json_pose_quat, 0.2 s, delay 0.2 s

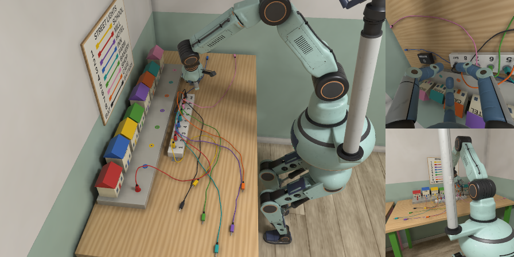R 496 -117 928, -3 -48 -87, 65 66 -39, 29, tips 0 -23 147, 19 11 147, -20 12 147. Base. Camera 329 1077 1790, 11 -71 -69, -99 -13 -2
{"arm": {"position": [0.496, -0.117, 0.928], "rotation": [0.074, 0.336, 0.908, -0.239], "gripper": 0.029, "thumb": [0.000, -0.023, 0.147], "index": [0.019, 0.011, 0.147], "middle": [-0.020, 0.012, 0.147]}, "base": [0.000, 0.000, 0.000]}

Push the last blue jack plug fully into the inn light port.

{"arm": {"position": [0.491, -0.234, 0.915], "rotation": [0.055, 0.217, 0.919, -0.326], "thumb": [0.000, -0.022, 0.147]}}
